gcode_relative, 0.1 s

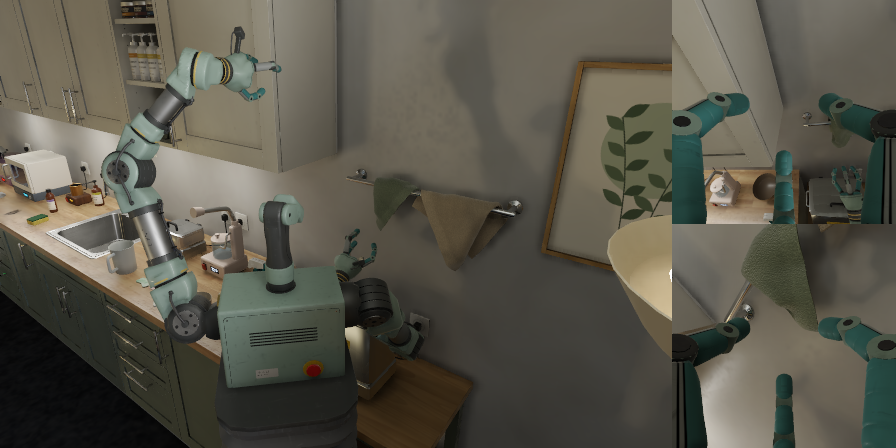R 475 -277 571, 71 -55 44, 23 -41 -88, 70, tips 0 -43 147, 37 21 146, -37 22 147. L 377 10 1128, 79 -60 -13, -54 -78 31, 71, tips 0 43 147, 37 -22 147, -37 -22 146. Camera -876 -7 1241, 91 -12 -40, -14 -99 -1

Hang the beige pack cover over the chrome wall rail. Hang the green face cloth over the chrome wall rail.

M2
